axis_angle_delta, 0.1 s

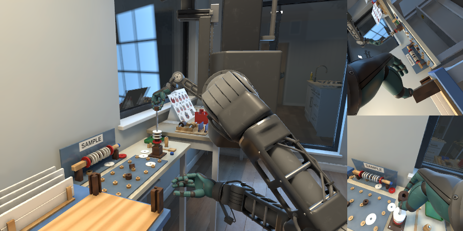R 392 -569 299, 11 40 -91, 96 -27 0, 16, tips 15 24 124, 15 65 125, 7 45 62, -10 43 56. L 188 42 129, 97 23 -2, -23 97 -1, 45, tips 15 -17 124, 24 -77 126, 7 -77 125, -10 -40 66. Base. Camera 90 781 557, 14 -97 -22, -99 -15 0

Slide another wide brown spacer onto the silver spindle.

right position: 0.0 0.0 -2.2; rotation: 0.08 -0.99 -0.07 0.1; gripper: 0.1; thumb: 0.1 1.7 -0.4; index: 0.2 -1.5 -0.5; middle: 0.0 0.0 0.0; ring: 0.0 0.0 0.0
left position: 0.0 0.0 0.0; gripper: 4.5; thumb: 0.0 0.0 0.0; index: 0.0 0.0 0.0; middle: 0.0 0.0 0.0; ring: 0.0 0.0 0.0
base: 0.0 0.0 0.0
